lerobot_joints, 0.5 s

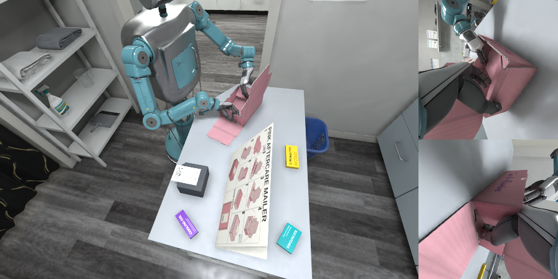R joints 18 23 -36 115 17 -54 -58, 495 -92 20, 77 -16 -62, 13 99 -10, 0, tips 14 37 124, 20 50 125, 2 48 124. L joints 34 28 -34 109 55 -66 -64, 505 94 66, 57 -5 -82, 8 100 -1, 52, tips 15 -13 124, 21 -80 125, 4 -80 126. Torso joints 331. Base. Camera 786 -758 833, -35 48 -81, 86 50 -8
{"right_j1.pos": 17.7, "right_j2.pos": 22.9, "right_j3.pos": -35.9, "right_j4.pos": 115.2, "right_j5.pos": 16.6, "right_j6.pos": -53.9, "right_j7.pos": -57.6, "right_grip.pos": 0, "right_thumb_x.pos": 14.1, "right_thumb_y.pos": 37.5, "right_thumb_z.pos": 123.7, "right_index_x.pos": 20.5, "right_index_y.pos": 49.8, "right_index_z.pos": 125.2, "right_middle_x.pos": 2.2, "right_middle_y.pos": 48.1, "right_middle_z.pos": 123.5, "left_j1.pos": 34.2, "left_j2.pos": 28.5, "left_j3.pos": -33.6, "left_j4.pos": 109.0, "left_j5.pos": 54.8, "left_j6.pos": -65.9, "left_j7.pos": -64.4, "left_grip.pos": 54, "left_thumb_x.pos": 15.4, "left_thumb_y.pos": -12.9, "left_thumb_z.pos": 124.5, "left_index_x.pos": 21.2, "left_index_y.pos": -80.1, "left_index_z.pos": 125.1, "left_middle_x.pos": 3.9, "left_middle_y.pos": -79.9, "left_middle_z.pos": 125.7, "t1.pos": 331.1, "forward.pos": 0.0, "left.pos": 0.0, "turn_left.pos": 0.0}

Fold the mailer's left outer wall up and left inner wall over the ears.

{"right_j1.pos": 18.1, "right_j2.pos": 22.9, "right_j3.pos": -35.9, "right_j4.pos": 115.4, "right_j5.pos": 17.0, "right_j6.pos": -54.5, "right_j7.pos": -57.3, "right_grip.pos": 0, "right_thumb_x.pos": 20.4, "right_thumb_y.pos": 71.8, "right_thumb_z.pos": 106.2, "right_index_x.pos": 18.1, "right_index_y.pos": 25.6, "right_index_z.pos": 111.6, "right_middle_x.pos": 4.5, "right_middle_y.pos": 39.3, "right_middle_z.pos": 118.3, "left_j1.pos": 34.2, "left_j2.pos": 28.5, "left_j3.pos": -33.6, "left_j4.pos": 109.0, "left_j5.pos": 54.8, "left_j6.pos": -65.9, "left_j7.pos": -64.5, "left_grip.pos": 52, "left_thumb_x.pos": 15.3, "left_thumb_y.pos": -14.9, "left_thumb_z.pos": 123.5, "left_index_x.pos": 21.8, "left_index_y.pos": -80.2, "left_index_z.pos": 124.6, "left_middle_x.pos": 4.0, "left_middle_y.pos": -80.0, "left_middle_z.pos": 125.7, "t1.pos": 331.0, "forward.pos": 0.0, "left.pos": -0.1, "turn_left.pos": 0.0}
